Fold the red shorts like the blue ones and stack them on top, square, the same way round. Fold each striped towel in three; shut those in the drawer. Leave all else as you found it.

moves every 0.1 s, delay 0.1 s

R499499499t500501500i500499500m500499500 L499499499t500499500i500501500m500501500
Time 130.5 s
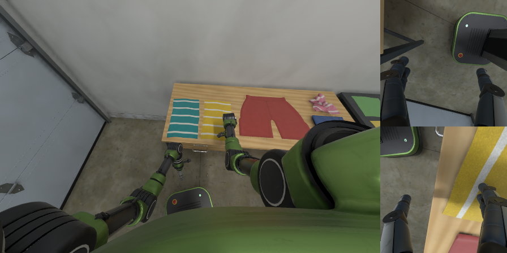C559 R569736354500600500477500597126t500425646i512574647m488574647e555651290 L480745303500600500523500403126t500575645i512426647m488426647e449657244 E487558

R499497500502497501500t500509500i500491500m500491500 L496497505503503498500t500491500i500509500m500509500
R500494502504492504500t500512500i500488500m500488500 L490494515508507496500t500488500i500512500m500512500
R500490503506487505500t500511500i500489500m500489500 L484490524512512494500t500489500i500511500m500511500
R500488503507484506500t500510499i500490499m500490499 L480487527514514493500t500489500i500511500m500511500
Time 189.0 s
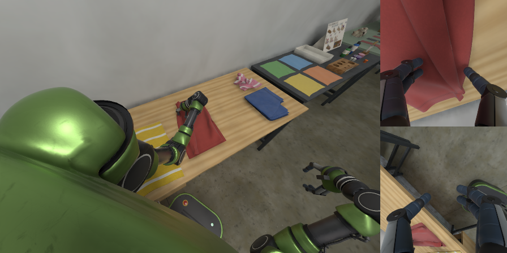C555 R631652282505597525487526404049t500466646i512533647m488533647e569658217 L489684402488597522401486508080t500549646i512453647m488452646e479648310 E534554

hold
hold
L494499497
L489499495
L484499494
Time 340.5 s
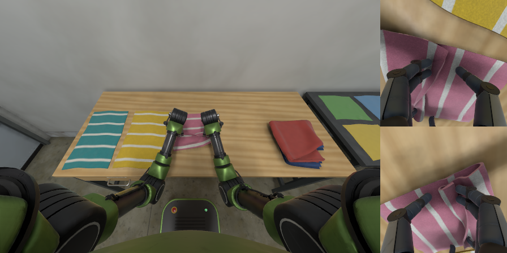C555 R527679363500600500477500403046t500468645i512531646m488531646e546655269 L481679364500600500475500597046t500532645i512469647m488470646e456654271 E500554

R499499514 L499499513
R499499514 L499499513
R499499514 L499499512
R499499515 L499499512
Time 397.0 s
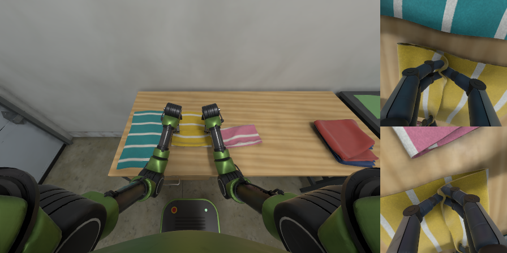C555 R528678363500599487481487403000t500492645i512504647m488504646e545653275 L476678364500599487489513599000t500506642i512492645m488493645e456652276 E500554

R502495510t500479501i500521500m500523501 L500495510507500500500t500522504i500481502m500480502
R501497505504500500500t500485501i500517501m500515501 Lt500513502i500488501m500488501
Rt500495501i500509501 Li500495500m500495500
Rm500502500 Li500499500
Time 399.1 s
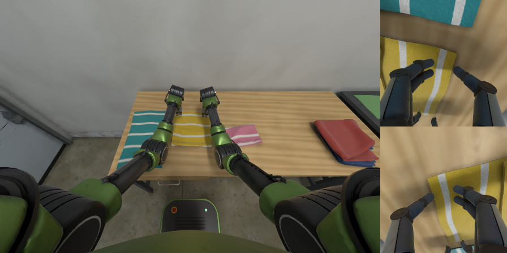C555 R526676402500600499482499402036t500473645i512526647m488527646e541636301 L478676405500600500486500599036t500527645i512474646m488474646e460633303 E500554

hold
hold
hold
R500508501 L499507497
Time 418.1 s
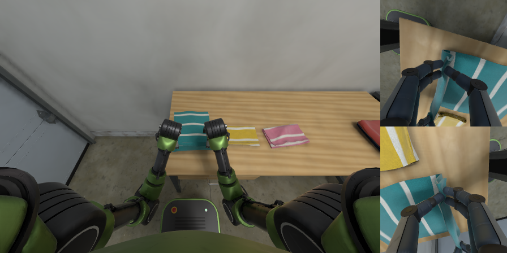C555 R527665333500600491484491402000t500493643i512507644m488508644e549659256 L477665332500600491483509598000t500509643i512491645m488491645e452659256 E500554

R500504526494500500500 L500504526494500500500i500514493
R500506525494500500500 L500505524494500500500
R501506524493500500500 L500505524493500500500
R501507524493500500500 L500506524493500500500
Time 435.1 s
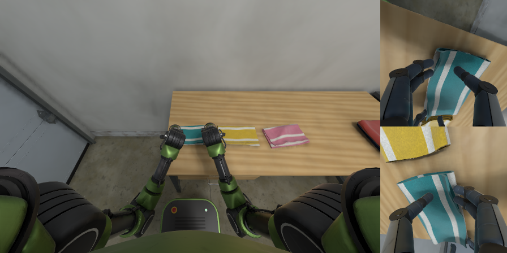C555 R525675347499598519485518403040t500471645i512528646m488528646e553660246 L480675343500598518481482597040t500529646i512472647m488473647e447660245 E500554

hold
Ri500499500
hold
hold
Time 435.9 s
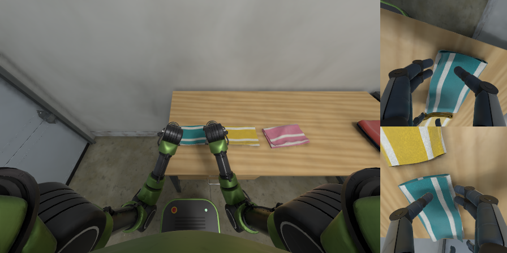C555 R529669345499599514485514402040t500471646i512528647m488528646e552660249 L477669342500599514481486597040t500529645i512472646m488472647e449660249 E500554

hold
R501498498
hold
hold
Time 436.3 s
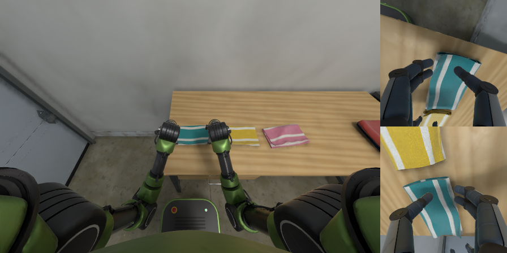C555 R530666344499599514485514402040t500471646i512528647m488528646e552660250 L475666342500599514481486597040t500529645i512472646m488472647e449659251 E500554

B498499500
B492496500
B483493500
B473490500
B465486500
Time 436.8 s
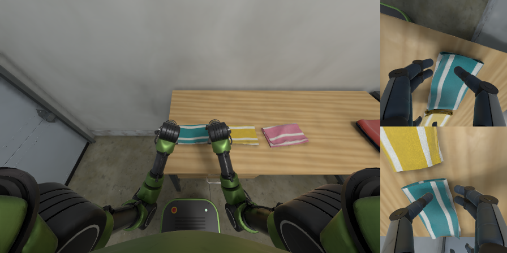C556 R531666343500599514485514402040t500471646i512528647m488528646e552660248 L475666342500599514481487597040t500529645i512472646m488472647e450659249 E500554

B457482500
B450480500
B445478500
B441477500
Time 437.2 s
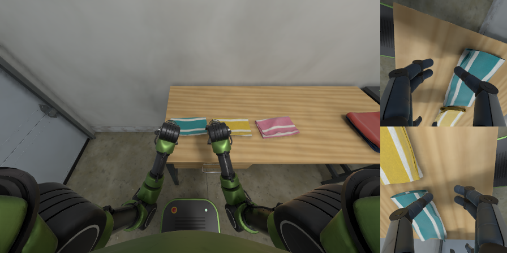C555 R531666343500599514485514402040t500471646i512528647m488528646e552660249 L475666342500599514481486597040t500529645i512472646m488472647e450659250 E500554

B438475500
B435474499
B435474500
B436475500
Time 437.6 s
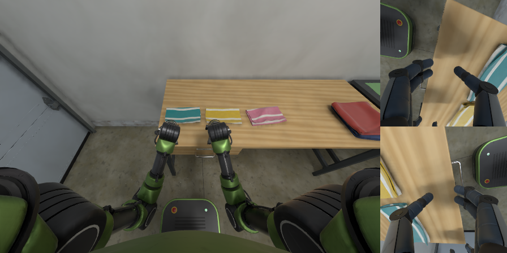C555 R531666343500599514486514402040t500471646i512528647m488528646e552660249 L475666342500599514481486597040t500529645i512472646m488472647e450659250 E500554

B438475500
B441477500
B447479500
B453481500
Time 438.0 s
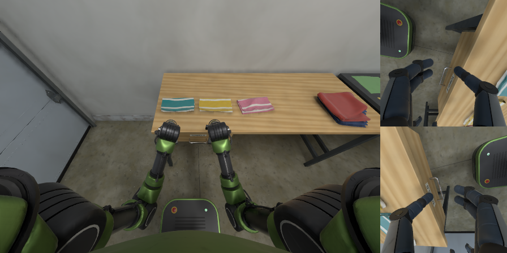C555 R530666344499599514485514402040t500471646i512528647m488528646e552660250 L475666343500599514481486597040t500529645i512472646m488472647e449660251 E500554

B459483500
B467487500
B476491500
B485494500
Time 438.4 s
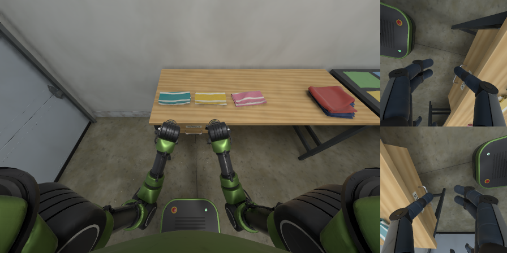C555 R530666344499599514485514402040t500471646i512528647m488528646e551660251 L475666343500599514481486597040t500529645i512472646m488472647e449660252 E500554

hold
hold
hold
R493507503505499500500t500505500i500495500m500495500 L493499508 B499500500
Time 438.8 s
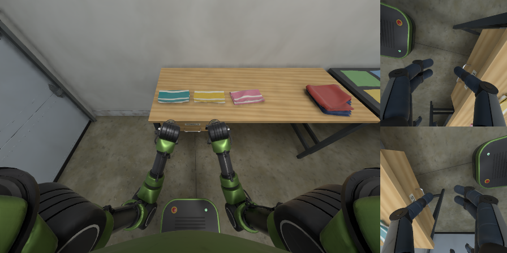C555 R530666344499599514485514402040t500471646i512528647m488528646e552660250 L475666343500599514481486597040t500529645i512472646m488472647e449660251 E500554

R487514504510498499500 L487498515501499500500
R482520505514497499500t500503499i500497499m500498500 L483497521
R480523508515497499500t500510497i500493498m500493498 L481498524501498500500
R480524510515497499500t500501500i500499500m500499500 L480498527
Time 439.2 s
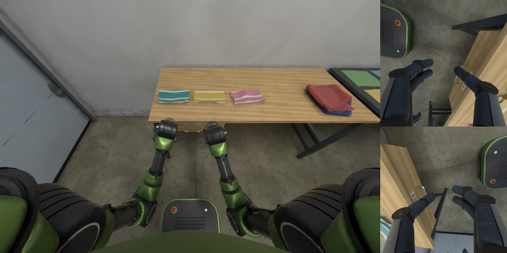C555 R527670346500597522487522403032t500475646i512524647m488524646e553660246 L472666347500599514480486597040t500529645i512472646m488472647e450659253 E500554

R480525510515497499500 L480499527500498500500
R480524509516497499500 L480498526
R480524508516497499500 L481498525501498500500
R480523508516497499500 L481497525
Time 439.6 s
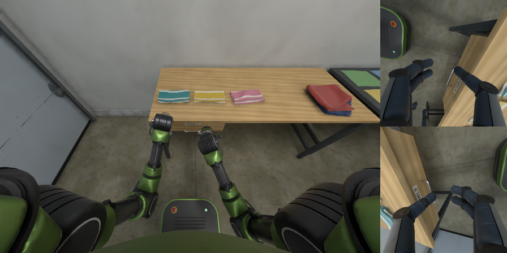C555 R521678349500592538490538408029t500477645i512522647m488522646e556660238 L465666355500599514478486597040t500529645i512472646m488472647e450658259 E500554

R480524509515497499500 L480498526501498500500
R480524509515497499500 L480498526
R480525511515496499500 L481499526
R482527518516497499500 L483500527501499500500
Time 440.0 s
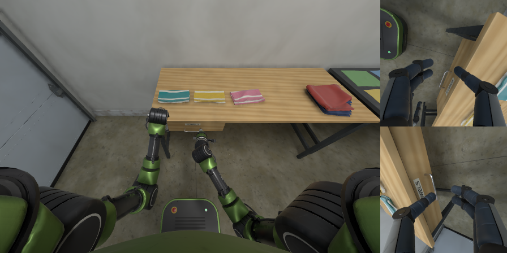C555 R514686353500584554494554416029t500476646i512523647m488523646e558660235 L459665364500599515477486596040t500529645i512472646m488472647e450656266 E500554

R483530527517497499500 L485501528502499500500
R484533534518498499500 L486503528
R484535537518498499500 L487504529502499500500
R483535538517497498500 L487505529
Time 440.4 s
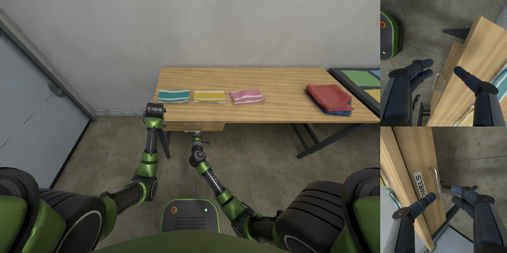C555 R509695361500573568497568427029t500476646i512523647m488523646e556660239 L453666374500599516476485596040t500529645i512472646m488472647e449654273 E500554

R484532536516497498500 L488504528502499500500
R488522526512497499500 L491502519501499500500
hold
hold
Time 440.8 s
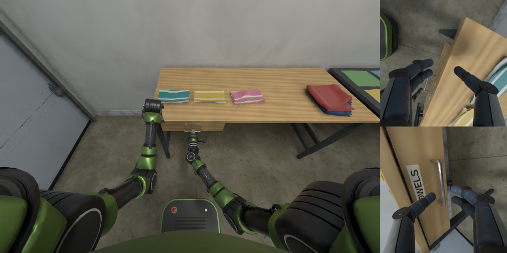C555 R504706373500560580500580440029t500476646i512523647m488523646e549660249 L449667383500599517475484595040t500529645i512472646m488472647e448652278 E500554

hold
hold
hold
L500500500
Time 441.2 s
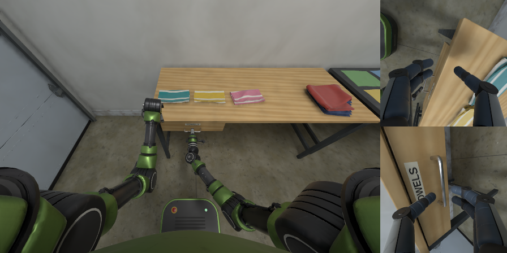C555 R503707375498558582500582442029t500476646i512523647m488523646e548659251 L449667384500599517474484595040t500529645i512472646m488472647e448651279 E500554

hold
R500499500
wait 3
R501503505
R501506511
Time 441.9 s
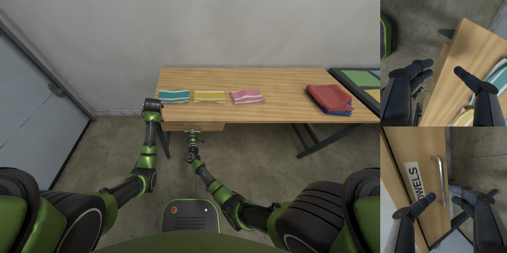C555 R503707375498558582500582442029t500476646i512523647m488523646e548659251 L449667384500599517474484595040t500529645i512472646m488472647e448651279 E500554

R501509516
R501510518
R501511517
R501509517
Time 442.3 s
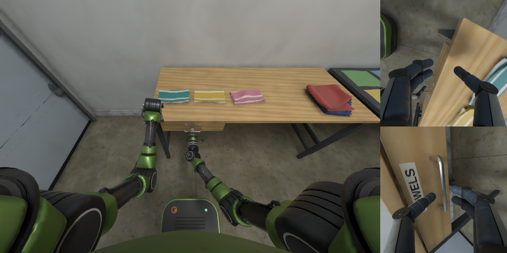C555 R503710379498558582500582442029t500476646i512523647m488523646e546659255 L449667384500599517474484595040t500529645i512472646m488472647e448651279 E500554

R501506511
R500503506
hold
hold
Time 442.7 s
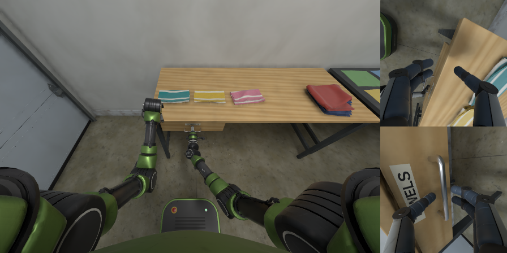C555 R503712384498558582500582442029t500476646i512523647m488523646e543657260 L449667384500599517474484595040t500529645i512472646m488472647e448651279 E500554

hold
Rt500504500i500496500m500497500
Rt500505500i500495500m500496500
Rt500505500i500495500m500496500
Rt500505500i500495500m500496500
